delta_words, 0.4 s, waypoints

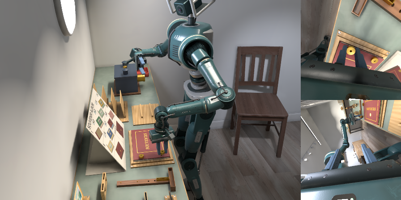R -74 628 1677, 28 16 -95, -3 99 16, 60. L 18 853 1124, 0 100 0, -96 0 -28, 24. Base. Camera 909, -2 45 89, 100 5 0

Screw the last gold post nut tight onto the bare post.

R right 0 L left 4 down 11 away 16 tipaway 0 close 24
